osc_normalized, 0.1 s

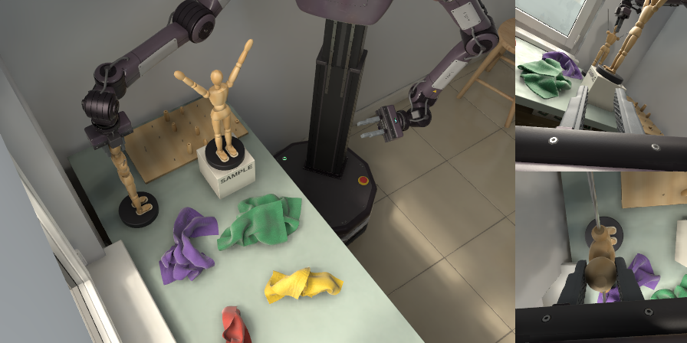R 631 -466 1079, -9 -14 -99, -80 60 -1, 31. L 192 152 911, 64 -76 12, -72 -54 43, 30. Base. Camera 1319 219 2207, -54 -21 -82, -34 94 -2

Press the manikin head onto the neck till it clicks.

[-0.003, 0.001, 0.033, 0.000, 0.000, 0.000, 0.59, 0.000, 0.000, 0.000, 0.000, 0.000, 0.000, 0.46, 0.000, 0.000, 0.000]
